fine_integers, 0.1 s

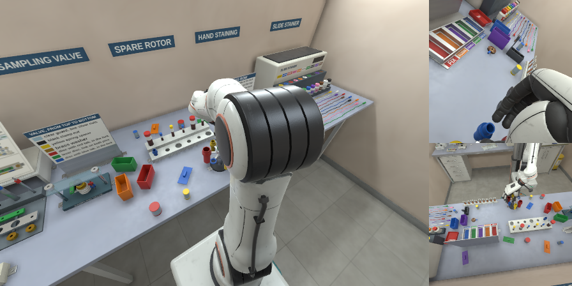R 482 -247 132, -1 1 -100, 0 -100 -1, 35, tips 31 38 177, 30 93 178, 6 95 178, -14 57 94, -31 55 84. Base. Head -32 45. Camera 11 113 702, 60 -37 -70, -52 -85 0
48192,-24731,13193,-31345,49,79,3475,3120,3799,17713,3008,9330,17781,563,9478,17786,-1391,5730,9374,-3063,5516,8443,0,0,0,-5511,7811

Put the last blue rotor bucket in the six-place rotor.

48911,-23675,15863,-31343,-26,76,3464,3182,3862,17704,2986,9349,17736,562,9474,17789,-1395,5738,9382,-3014,5571,8402,-13,-5,-4,-5506,7811
